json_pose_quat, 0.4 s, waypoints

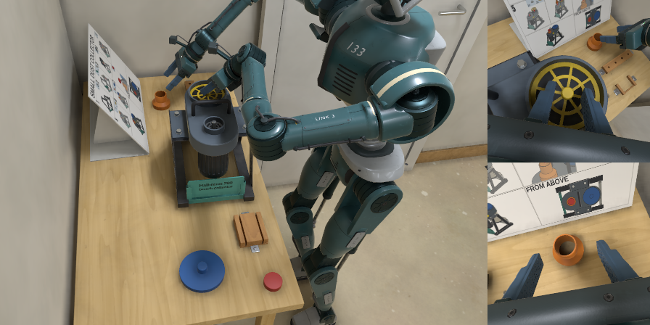R 506 -507 105, 66 0 -75, -1 -100 0, 75. L 408 -213 278, 46 -47 -76, -71 -70 0, 36. Base. Camera 598 860 1084, -20 -67 -72, -97 22 6
{"right": {"position": [0.506, -0.507, 0.105], "rotation": [0.001, 0.937, -0.003, 0.350], "gripper": 0.075}, "left": {"position": [0.408, -0.213, 0.278], "rotation": [0.135, 0.865, -0.361, 0.321], "gripper": 0.036}, "base": [0.000, 0.000, 0.000]}

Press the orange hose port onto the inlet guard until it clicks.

{"right": {"position": [0.506, -0.506, 0.105]}, "left": {"position": [0.407, -0.172, 0.318], "rotation": [0.135, 0.867, -0.359, 0.319], "gripper": 0.053}}
